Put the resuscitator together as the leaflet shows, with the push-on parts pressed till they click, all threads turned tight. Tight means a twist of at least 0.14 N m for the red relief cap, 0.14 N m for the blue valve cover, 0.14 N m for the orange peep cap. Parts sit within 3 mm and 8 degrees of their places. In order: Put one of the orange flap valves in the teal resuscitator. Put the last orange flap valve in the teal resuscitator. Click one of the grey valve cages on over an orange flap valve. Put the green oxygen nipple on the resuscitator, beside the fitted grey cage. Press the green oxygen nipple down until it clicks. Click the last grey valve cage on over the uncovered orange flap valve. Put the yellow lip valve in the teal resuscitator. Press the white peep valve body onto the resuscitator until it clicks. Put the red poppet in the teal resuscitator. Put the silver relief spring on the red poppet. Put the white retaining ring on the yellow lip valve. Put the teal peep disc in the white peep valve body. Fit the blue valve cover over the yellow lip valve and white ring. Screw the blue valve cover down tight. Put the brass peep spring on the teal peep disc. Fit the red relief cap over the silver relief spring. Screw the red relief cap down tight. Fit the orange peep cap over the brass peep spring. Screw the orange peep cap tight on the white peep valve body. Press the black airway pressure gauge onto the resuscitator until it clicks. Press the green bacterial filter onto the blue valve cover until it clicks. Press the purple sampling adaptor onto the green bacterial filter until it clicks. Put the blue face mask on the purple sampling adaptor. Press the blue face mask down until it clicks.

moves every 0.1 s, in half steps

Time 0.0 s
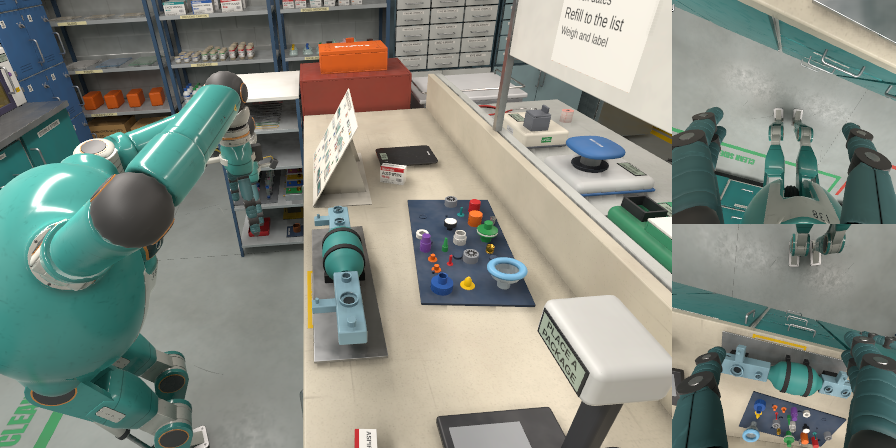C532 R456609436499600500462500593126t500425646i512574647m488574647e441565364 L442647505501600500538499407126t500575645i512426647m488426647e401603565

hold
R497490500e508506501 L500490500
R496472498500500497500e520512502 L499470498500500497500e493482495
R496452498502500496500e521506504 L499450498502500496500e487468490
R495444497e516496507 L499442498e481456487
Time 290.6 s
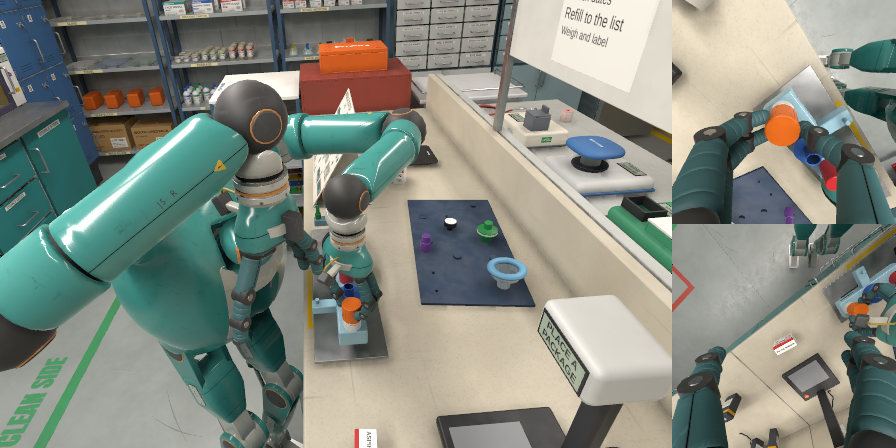C532 R484594355499600500550500587126t500425646i512574647m488574647e426569322 L508640398501600500425501567028t500523645i512477646m488478647e538582465

L500500500500610500500
L500500500500612500500
L500498497500610500500e501504502
L500498497500606500500t500490497i500508498m500509498
L499498498500574500500t500496499i500503499m500504499
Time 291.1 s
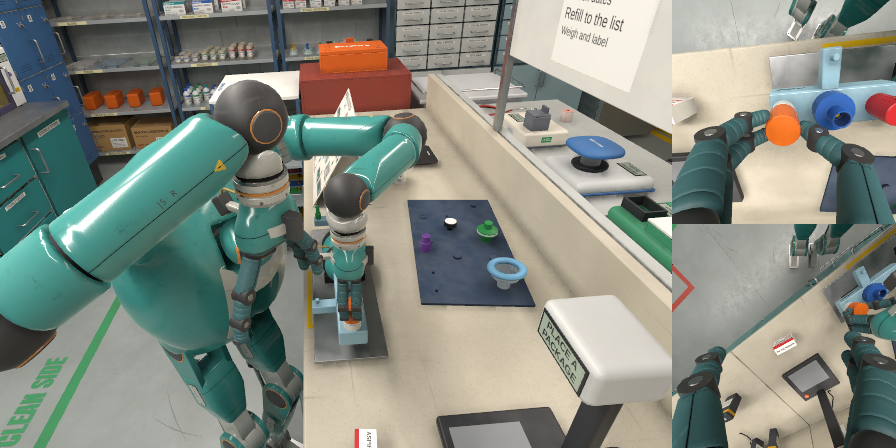C532 R484594355499600500550500587126t500425646i512574647m488574647e426569321 L508640398501600499507501600028t500523645i512477646m488478647e538585466

L499500498500534500500t500500499i500499500m500499500
L499500498500510500500t500501500i500498500m500498500
Lt500502500i500496500m500496500
Lt500503500i500495500m500495500
Lt500506500i500495500m500494500
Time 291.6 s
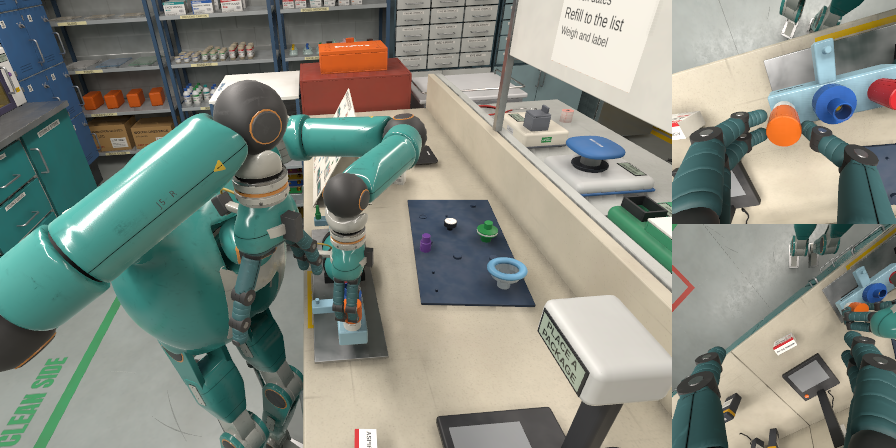C532 R484594355499600500550500587126t500425646i512574647m488574647e426569321 L508640398501600499522501598037t500527646i512473647m488474647e538585466

Li500496500m500495500
Lt500503500
L501500502500502500500
L501500502500498500500
L500500500500474500500
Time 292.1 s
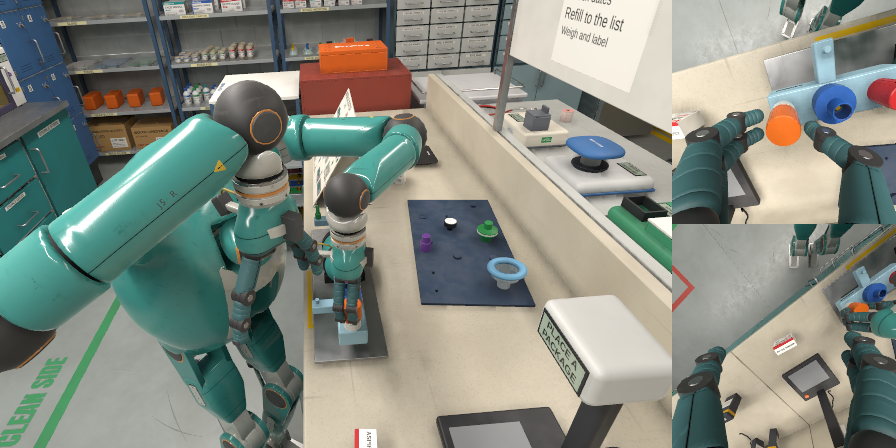C532 R484594355499600500550500587126t500425646i512574647m488574647e426569321 L508640398501600499519501598044t500531646i512470647m488470647e538585466

L498500501500444500500
L498500501500418500500
L498500501500404500500
L499500498501396502500
L499500498501396502500e497484497
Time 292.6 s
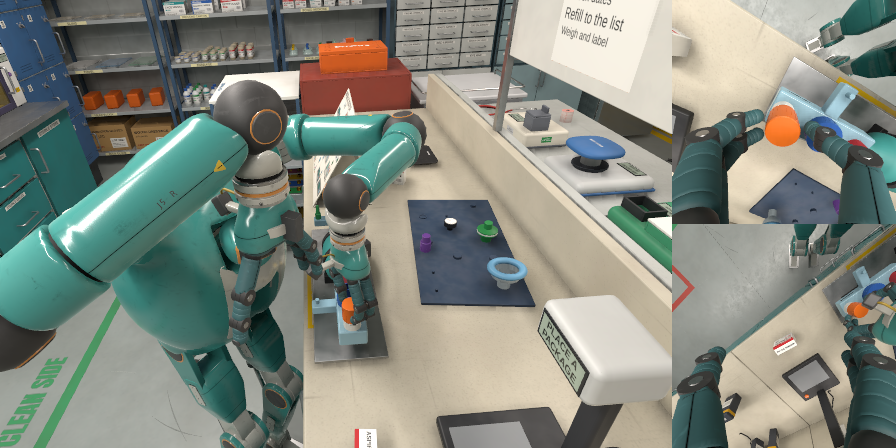C532 R484594355499600500550500587126t500425646i512574647m488574647e426569321 L507640398501600500442500581044t500531646i512470647m488470647e538584466

L499500498500396500500
L499498498500396500500
L499498498500396500500
L500500500500396500500
L500500500500394500500
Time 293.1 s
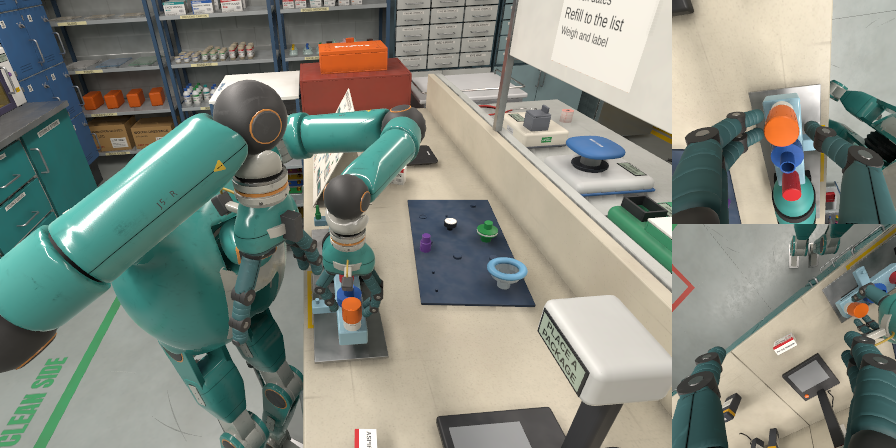C532 R484594355499600500550500587126t500425646i512574647m488574647e426569321 L507640397500600500400500509044t500531646i512470647m488470647e537580465

L500500500502396499500
L500500497502396499500e494482499
L500500497500396500500
L502500499500396500500
L500502500500394500500
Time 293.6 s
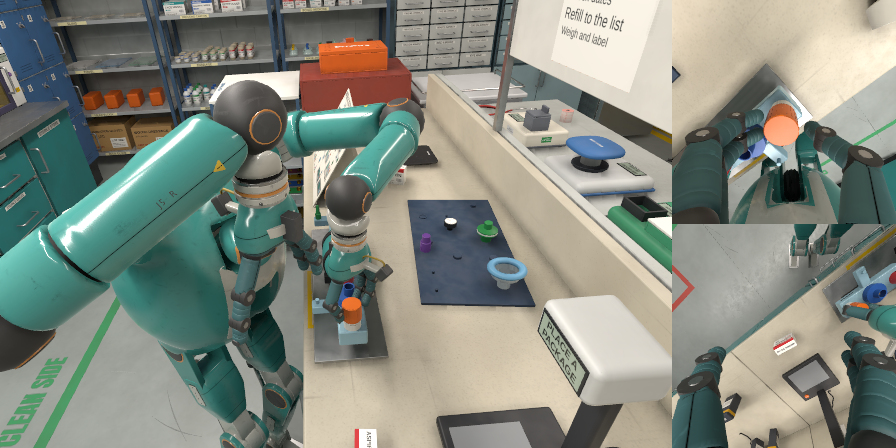C532 R484594355499600500550500587126t500425646i512574647m488574647e426569321 L507640397499600501443500418044t500531646i512470647m488470647e537577465

L502500499500396500500
L503500500500396500500e495480504
L502500499500396500500
L500498500500396500500
L500500500500396500500
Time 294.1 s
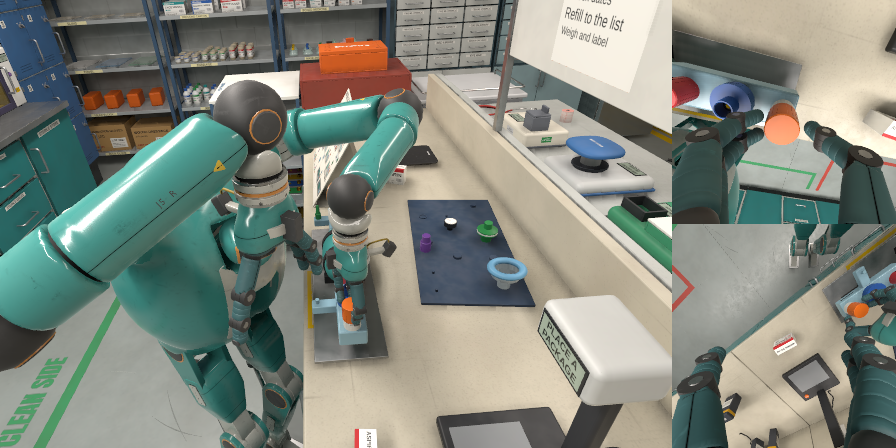C532 R484594355499600500550500587126t500425646i512574647m488574647e426569322 L508640397498600499535499406044t500531646i512470647m488470647e536572466

L501500502500396500500
L503500500500394500500
L501500502501396502500e493476501
L501500502501396502500
L501500502502394499500t500495500i500505500m500506500
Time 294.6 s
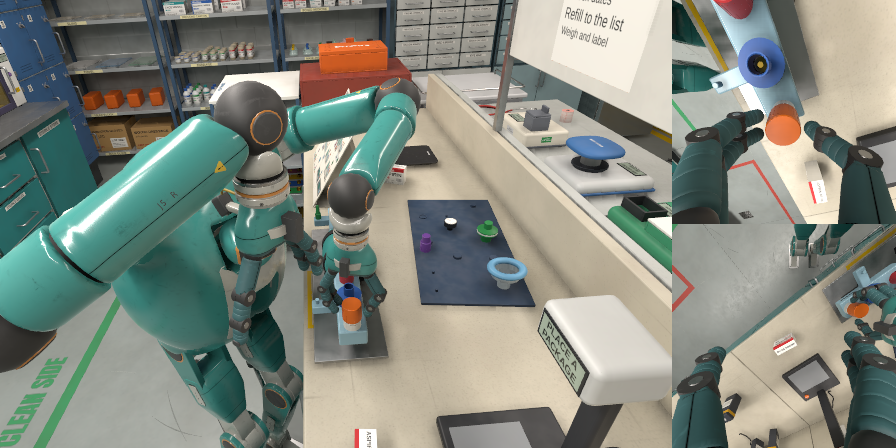C532 R484594355499600500550500587126t500425646i512574647m488574647e426569321 L508640397499600498597501475044t500531646i512470647m488470647e534567467

L501500502502392499500
L498500501500388500500t500495500i500505500
L500500503500388500500t500495500i500505500m500506500
L501500502500398500500t500495500i500505500m500506500
L500500500500438500500t500499500i500505500m500506500
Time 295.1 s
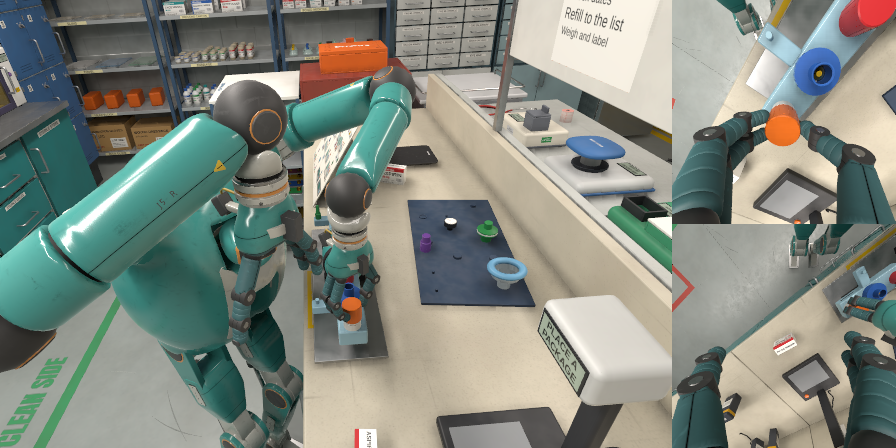C532 R484594355499600500550500587126t500425646i512574647m488574647e426569321 L508640398500600498576501565031t500525646i512477647m488477647e531561466

L500500500t500493498i500505499m500506498
L501500502500496500500t500480492i500513495m500514494
L501500502500510500500t500469485i500521491m500522490
L500500500500550500500t500469485i500522491m500524490
L499498498500590500500t500472487i500521492m500522491e508516501
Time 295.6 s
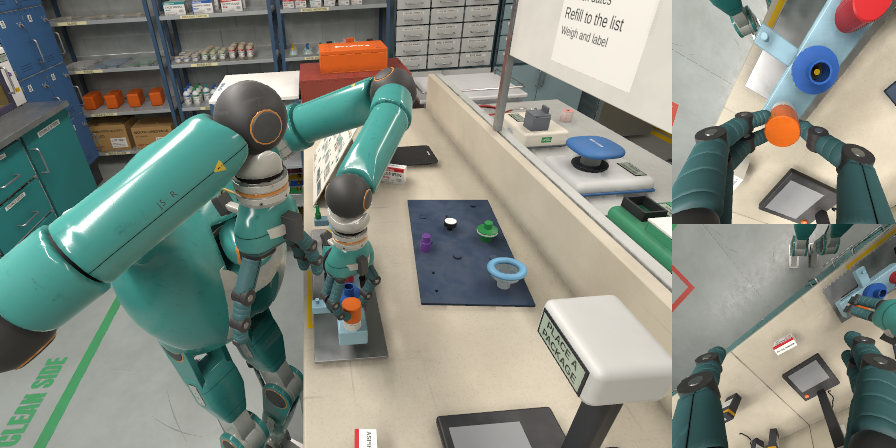C532 R484594355499600500550500587126t500425646i512574647m488574647e426569321 L508640398500600498588501548027t500522645i512478646m488479646e532562466

L500498497500608500500t500478491i500516494m500517494
L499498498500612500500
L499498498500612500500
L499498498500610500500
L497498497498612501500
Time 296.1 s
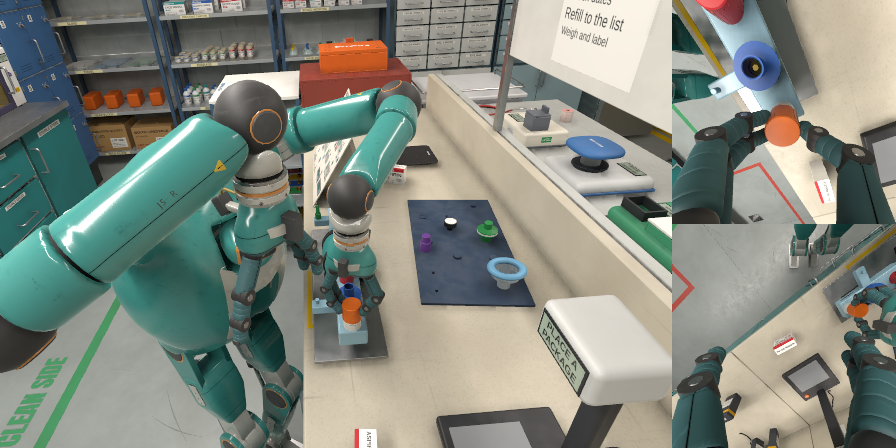C532 R484594355499600500550500587126t500425646i512574647m488574647e426569321 L508640397499600499587500450027t500522645i512478646m488479646e534568467

L497498497498612501500
L499498498500612500500e503514497
L497498500499612498500
L496498498499610498500
L497498500498610501500
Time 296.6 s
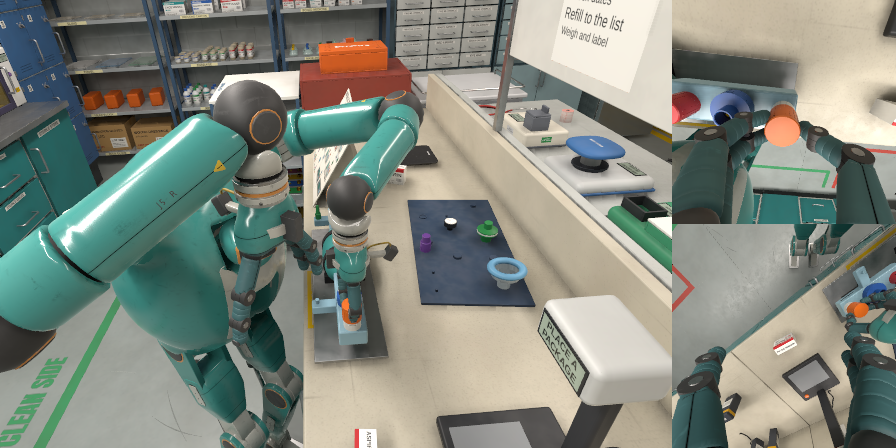C532 R484594355499600500550500587126t500425646i512574647m488574647e426569321 L508640397499600500503500400027t500522645i512478646m488479646e536573466

L497498500498612501500t500477491i500518494m500519493
L497498500500614500500t500478492i500517495m500518494
L497498500500612500500
L497498500500610500500i500517494e500508497
L498498501500610500500t500476489i500520492m500521492
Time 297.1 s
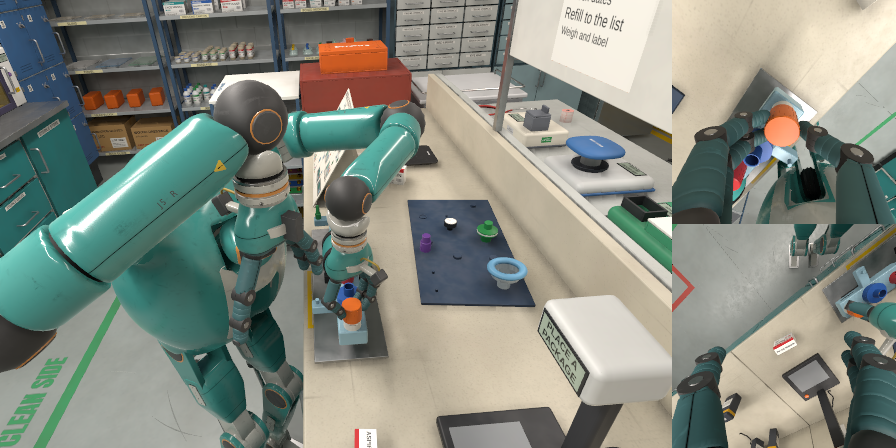C532 R484594355499600500550500587126t500425646i512574647m488574647e426569321 L507640397500600501416500446027t500522645i512478646m488478647e537578465

L498498501500612500500t500475488i500521492m500522491
L498498501498612501500t500473488i500522492m500523491
L500498500498612501500t500476489i500520493m500521492
L500498500500612500500t500478491i500519494m500520493
L500498500500608500500t500475488i500521492m500522491
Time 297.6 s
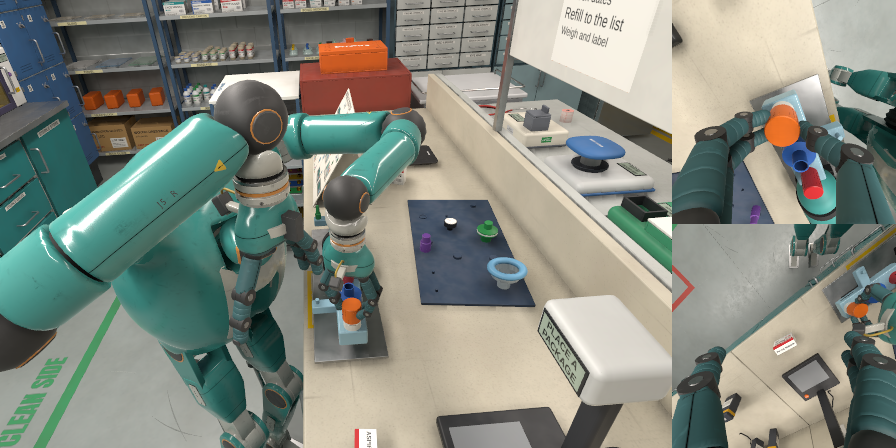C532 R484594355499600500550500587126t500425646i512574647m488574647e426569321 L507640398501600501410501544027t500522645i512478646m488478647e538582465

L500498500500588500500t500473488i500522492m500523491
L500498500500568500500t500470485i500524490m500525489
L500498500500560500500
L499498498500558500500e501498502
L499498498500556500500m500525490
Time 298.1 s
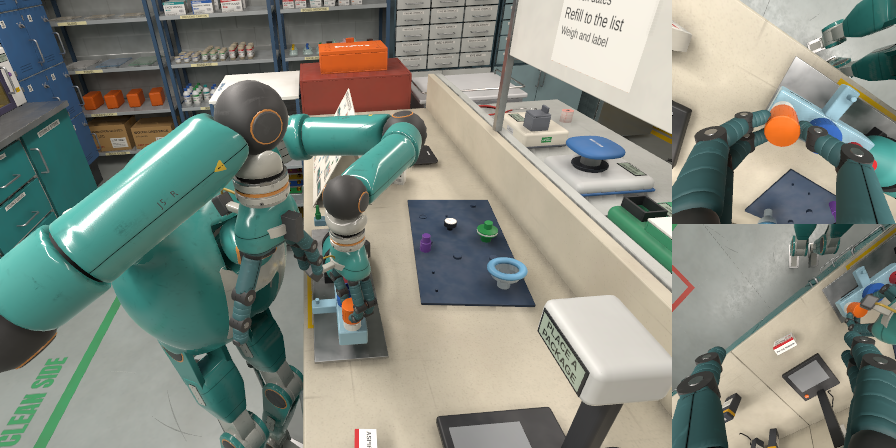C532 R484594355499600500550500587126t500425646i512574647m488574647e426569321 L508640398502600500451501587026t500522645i512478646m488479646e538584466

L499498498500552500500
L500500500500496500500
hold
hold
hold
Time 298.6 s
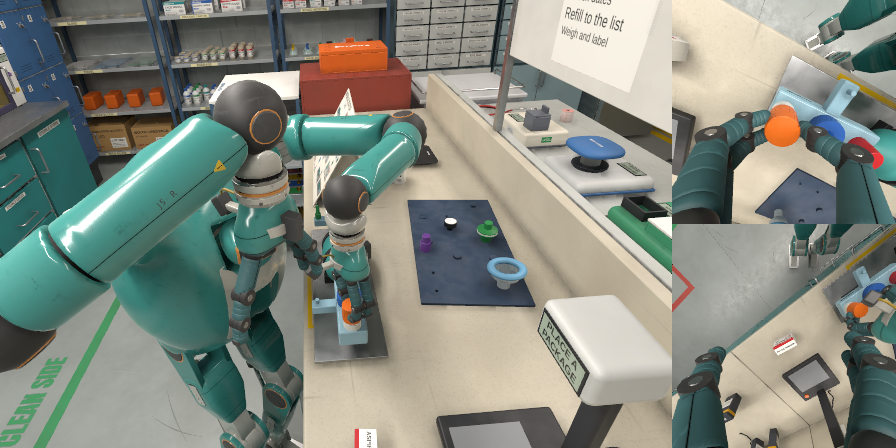C532 R484594355499600500550500587126t500425646i512574647m488574647e426569321 L508641398502600500455501589026t500522645i512478646m488479646e538584466

hold
L499500498500498500500t500475489i500521493m500522492
L499500498500496500500t500489496i500509497m500509497
Lt500501500i500499500m500499500
Lt500502500i500498500m500498500
Lt500502500i500497500m500497500
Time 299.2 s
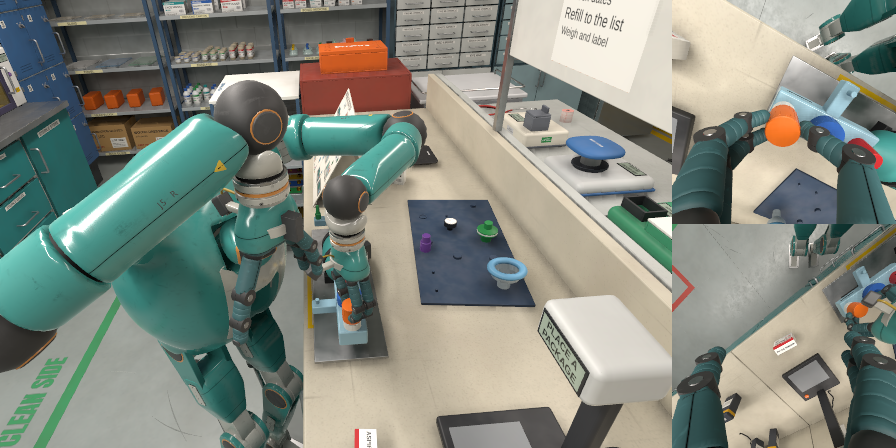C532 R484594355499600500550500587126t500425646i512574647m488574647e426569321 L508640398502600500453501588031t500525645i512476646m488476647e538584466

L500500500t500503500i500496500m500497500
R500500500 Lt500506500i500494500m500494500
Li500496500
hold
L500494500t500501500i500499500
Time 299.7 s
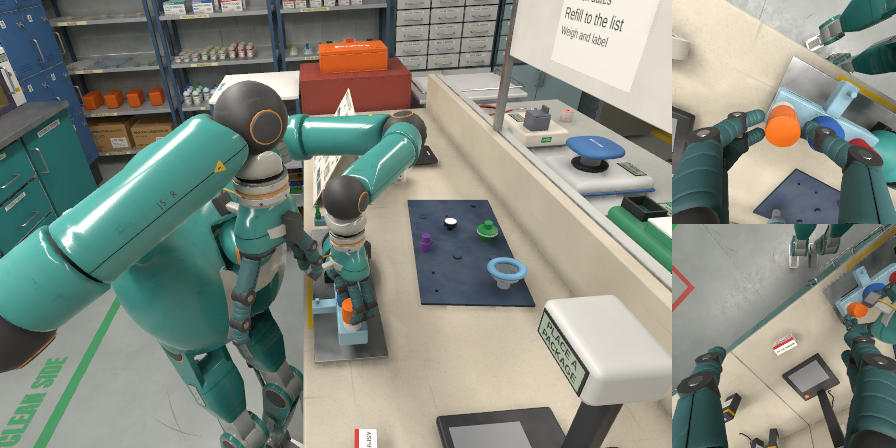C532 R484594355499600500550500587126t500425646i512574647m488574647e426569321 L508640398502600500453501588043t500531645i512471646m488470647e538584466

L500480500501500502500
L508462509500496503500
L523448531501486502500
L536448551501474502500m500501500
L543464563500466500500
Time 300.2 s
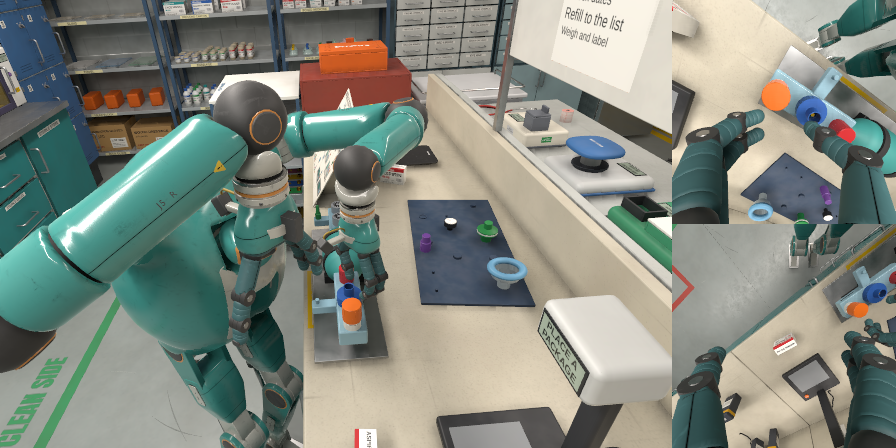C532 R484594355499600500550500587126t500425646i512574647m488574647e426569321 L512630404500600500444500583043t500531645i512471646m488470647e540579472

L548482572500464500500
L551492575500462500500
L550498573500462500500e510492585
L550502573503462500500e504492584
L551504572503464500500
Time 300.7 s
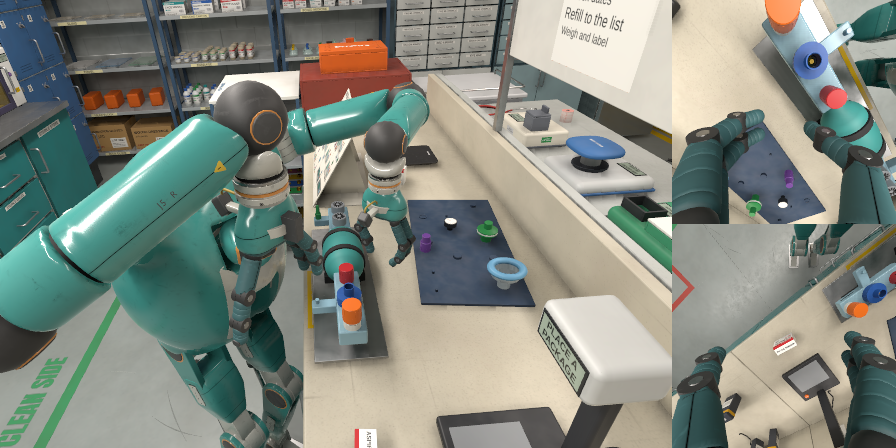C532 R484594355499600500550500587126t500425646i512574647m488574647e426569321 L526628425500600500417500556043t500531645i512471646m488471647e543577495

L550508570500464500500
L551512572500462500500
L551512572502462499500
L548512572502464499500
L548514572500464500500
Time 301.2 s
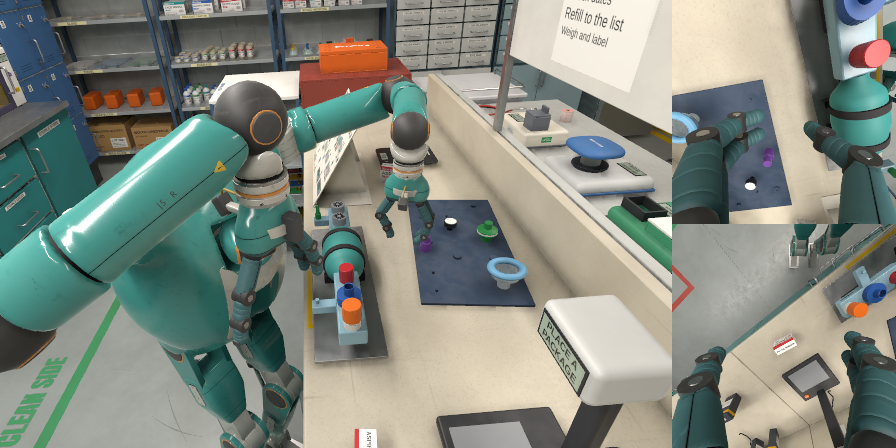C532 R484594355499600501550500587126t500425646i512574647m488574647e426569321 L539631445500600500403500525043t500531645i512471646m488471647e540578517

L550514570500462500500e476496571
L551516572502462499500
L550518573502462499500
L548520572500464500500
L551520572500464500500
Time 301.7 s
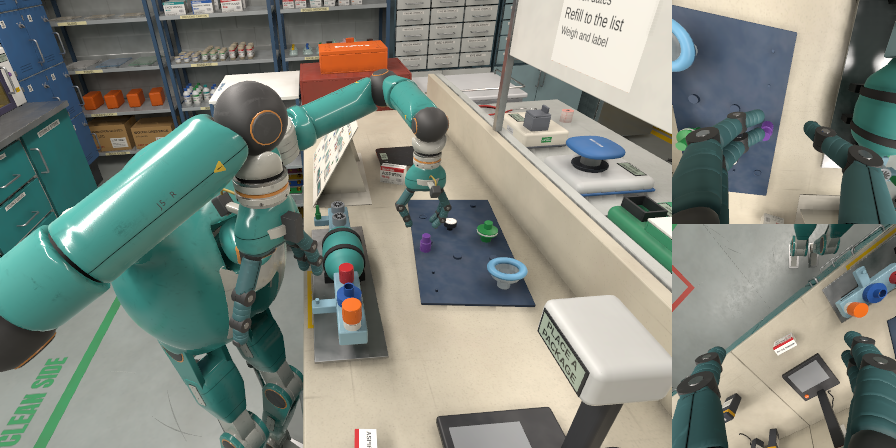C532 R484594355499600501550500587126t500425646i512574647m488574647e426569322 L552636465500600500400500490043t500531645i512471646m488471647e533578535

L551520572500464500500
L550522570500462500500
L550524570502462499500
L551524572502464499500
L550526573500464500500
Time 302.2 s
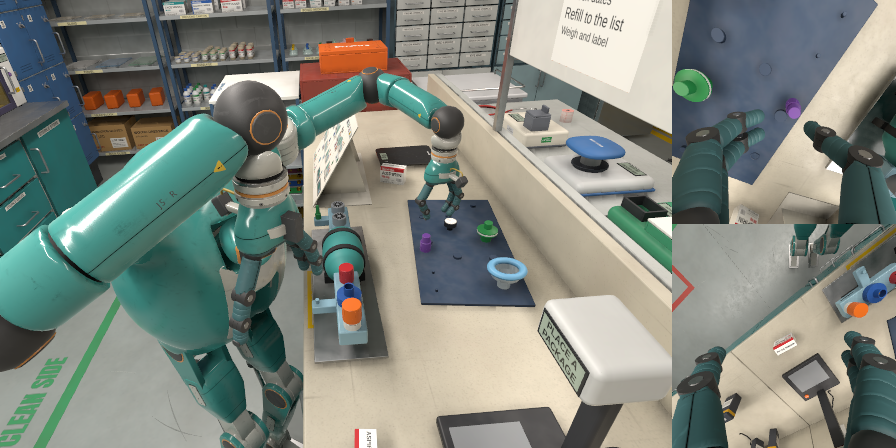C532 R484594355499600501550500587126t500425646i512574647m488574647e426569322 L566642484500600500410500457043t500531645i512471646m488471647e526579546

L548528572500462500500
L550530573502462499500
L547528567502466499500
L541528560500468500500
L534526547500474500500
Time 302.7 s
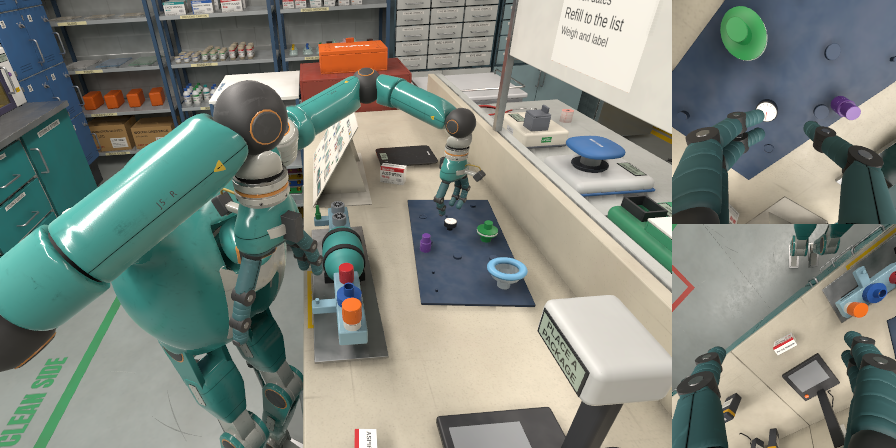C532 R484594355499600500550500587126t500425646i512574647m488574647e426569322 L577650502499600500428499430043t500531645i512471646m488471647e523580551

L524522535502484499500e498498501
L515516521502490499500
L508510509500494500500
L503508503
L501506502
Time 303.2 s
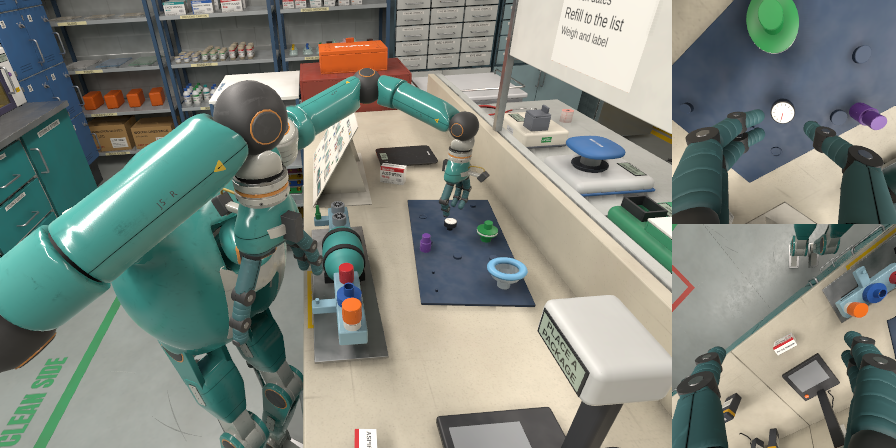C532 R484594355499600500550500587126t500425646i512574647m488574647e426569321 L580653506499600500433500426043t500531645i512471646m488471647e523580551

hold
hold
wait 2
L499512498499500498500
L499524498
L498536501
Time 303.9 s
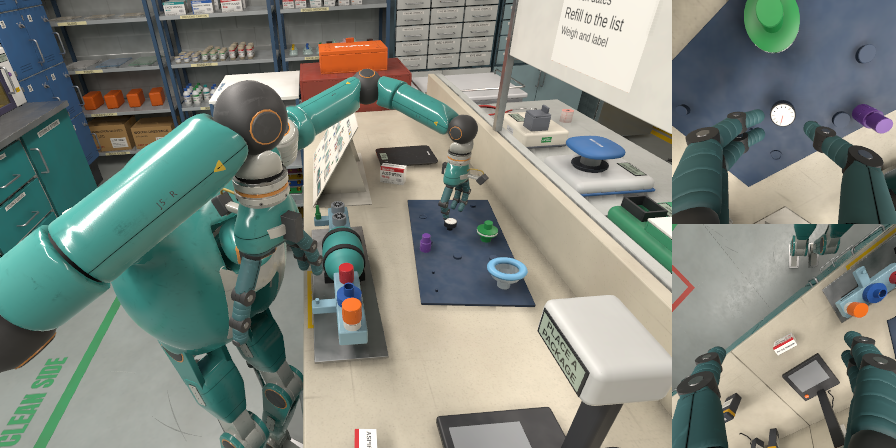C532 R484594355499600500550500587126t500425646i512574647m488574647e426569321 L580656506500600500433500426043t500531645i512471646m488471647e523581551

L500542500t500496500i500504500m500504500
L500540500t500495500m500505500
L500530500t500495500i500504500m500505500
L500516500t500495500i500504500m500505500
Lt500495500i500504500m500505500
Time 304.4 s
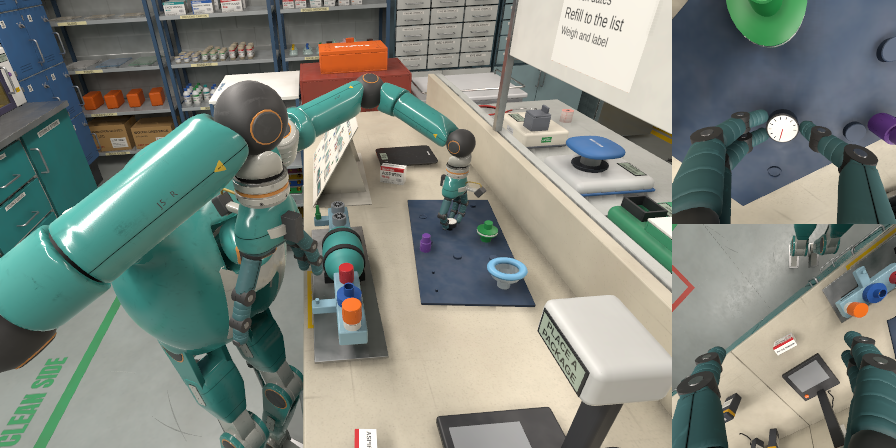C532 R484594355499600500550500587126t500425646i512574647m488574647e426569321 L580665506500600500433500426032t500525645i512475646m488476647e524584550

Lt500495500i500504500m500505500
Lt500499500i500500501m500501500
Lt500494498i500504499m500505498
Lt500487495i500509497m500510496
Lt500483494i500513496m500513496
Li500512496m500513496
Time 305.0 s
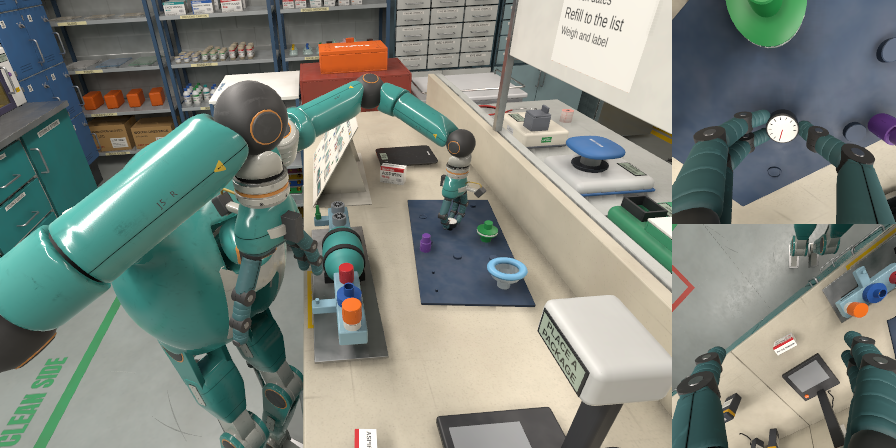C532 R484594355499600500550500587126t500425646i512574647m488574647e426569321 L580665506500600500433500426028t500523645i512477646m488478646e524584550

L500498500
L500486500i500512496
L496472495
L478458477502498499500
L456450456
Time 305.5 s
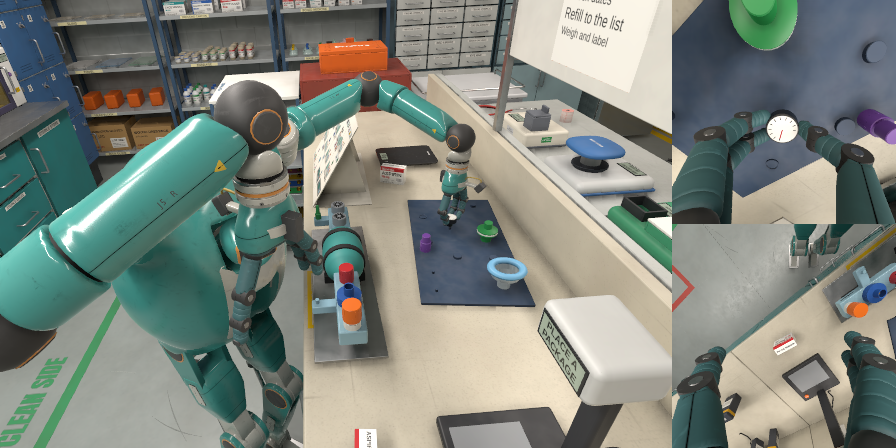C532 R484594355499600500550500587126t500425646i512574647m488574647e426569322 L579659504500600500433500425027t500522645i512477646m488478646e523582551

L439450441500498500500
L431456432500496500500
L429462429
L430464428498498501500
L428468427498496501500
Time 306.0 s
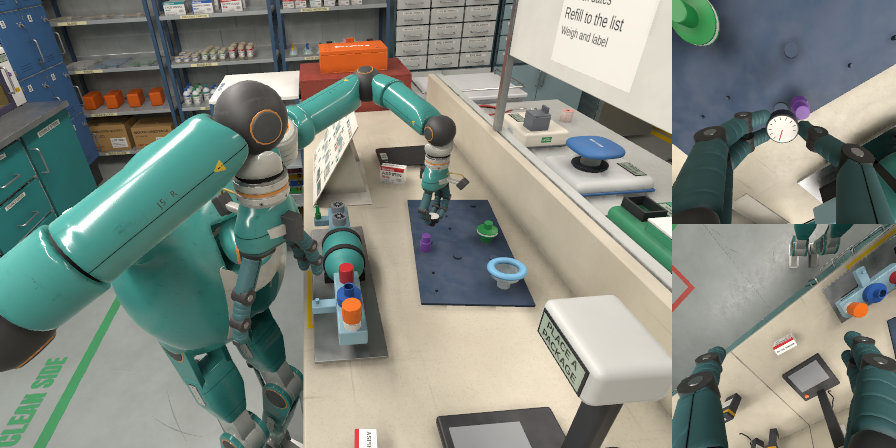C532 R484594355499600500550500587126t500425646i512574647m488574647e426569322 L561648486501600500435501424027t500522645i512477646m488478646e523579550

L426470426e520490474
L428470427501498502500
L426472426501498502500
L426474426500496500500
L428476427498496501500
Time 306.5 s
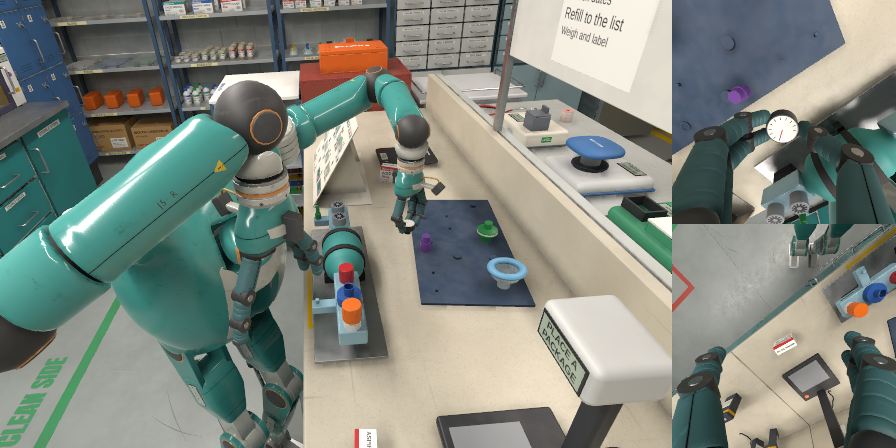C532 R484594355499600500550500587126t500425646i512574647m488574647e426569321 L543641468501600500437501422027t500522645i512478646m488478646e530577540

L428476427498496501500
L426478426e535490422
L427480423500496500500e533486411
L425482424e528486405
L426484426500496500500
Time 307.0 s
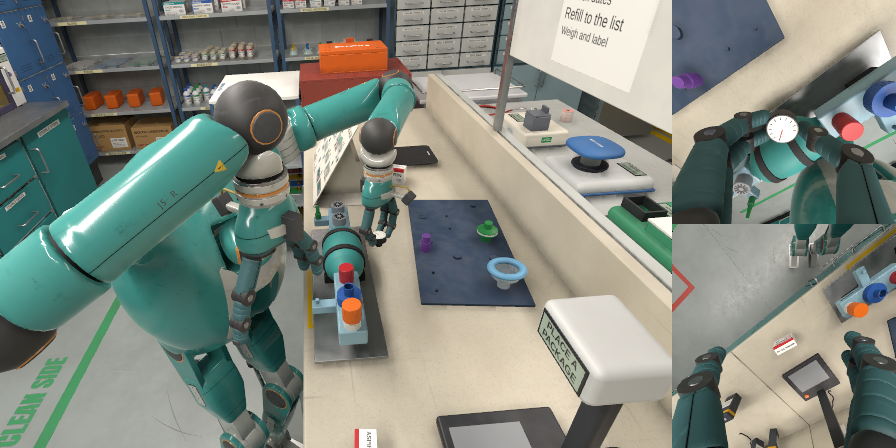C532 R484594355499600500550500587126t500425646i512574647m488574647e426569321 L522635446501600500440501420027t500522645i512478646m488478646e540575518

L425484424
L425488424498496501500
L425490424
L425496424498496501500e490484390
L428502427
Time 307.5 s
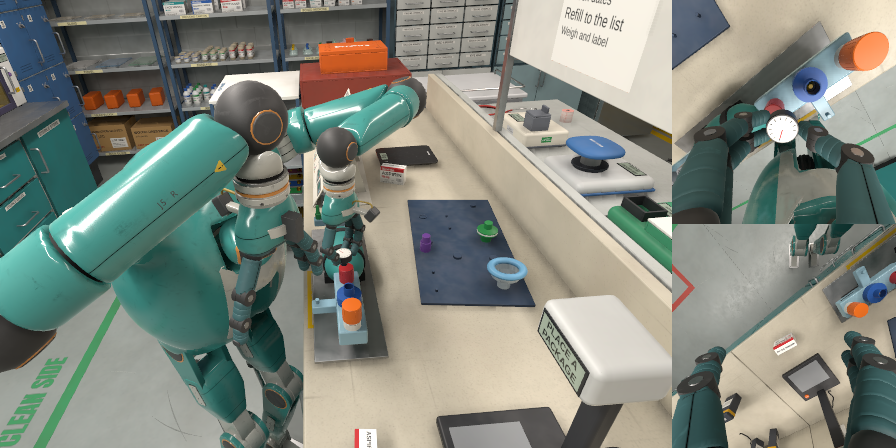C532 R484594355499600500550500587126t500425646i512574647m488574647e426569321 L502632425501600500443500418027t500522645i512478646m488478646e541572488

L437510435500498500500
L447518448500498500500
L465522467
L482522481
L494518492
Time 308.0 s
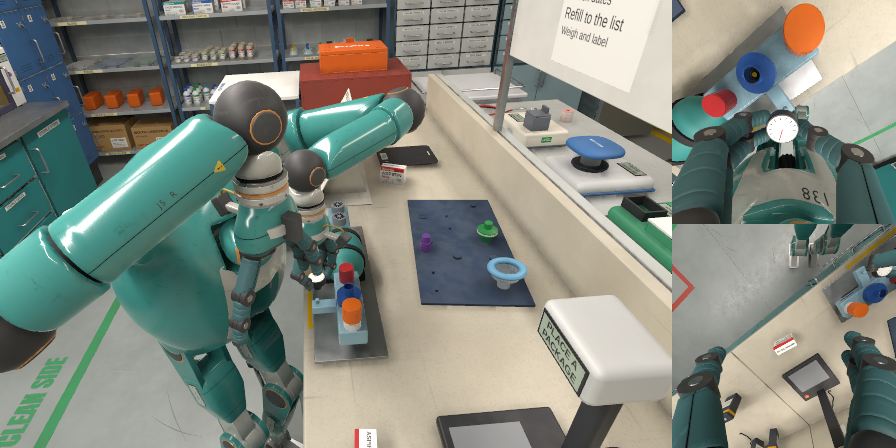C532 R484594355499600500550500587126t500425646i512574647m488574647e426569321 L490636413501600501444501417027t500522645i512478646m488478646e537573470

L497512497498500501500
hold
L500502500
hold
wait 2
L501508502
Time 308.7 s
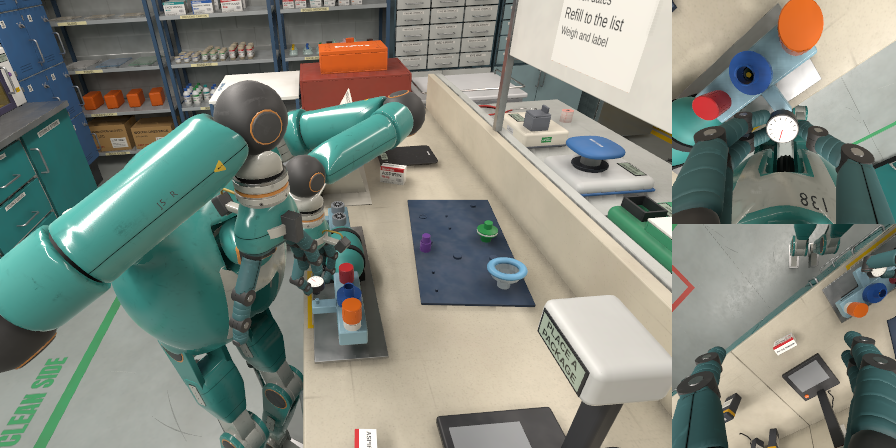C532 R484594355499600500550500587126t500425646i512574647m488574647e426569321 L490638412500600500444500417027t500522645i512478646m488478646e537574469

L500514503
L500518503
L500520500
L500520500
L500518500
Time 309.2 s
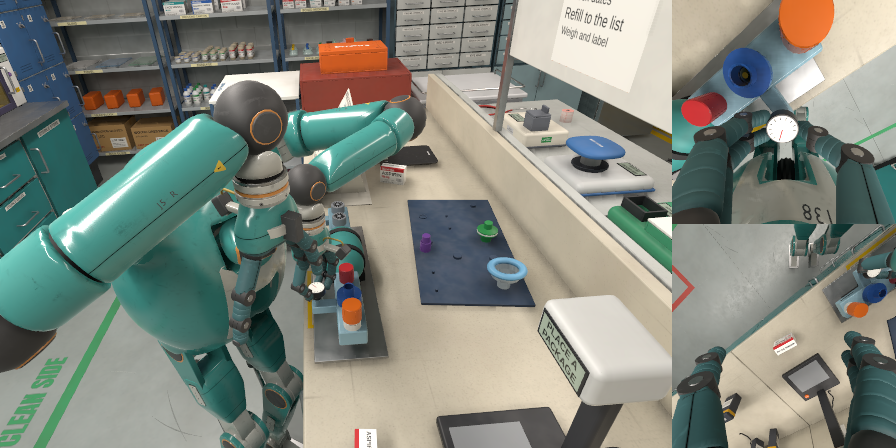C532 R484594355499600500550500587126t500425646i512574647m488574647e426569321 L490642413500600500444500417027t500522645i512478646m488478646e538577469

L500514500
L498512501
L500508500
hold
L500500500
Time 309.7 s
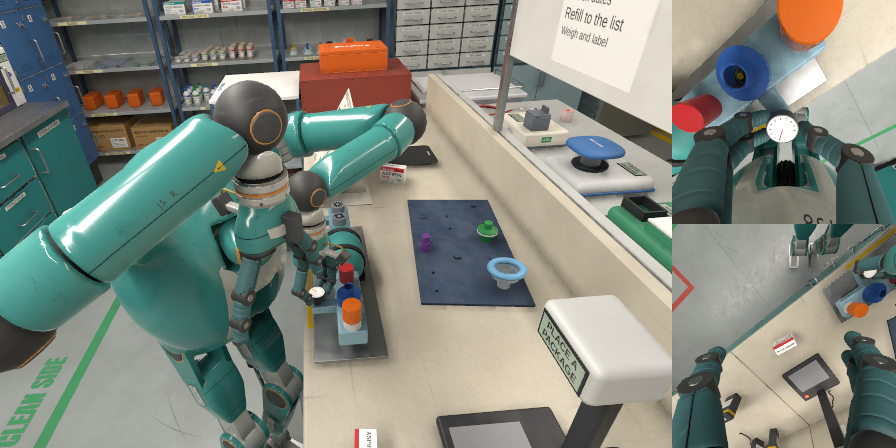C532 R484594355499600500550500587126t500425646i512574647m488574647e426569321 L490645413500600500444500417027t500522645i512478646m488478646e538578469

hold
Lt500481492i500515495m500516494
L500504500t500470485i500523491m500525490
L500510500t500466482i500527489m500528488
L500514500t500466482
L500518500
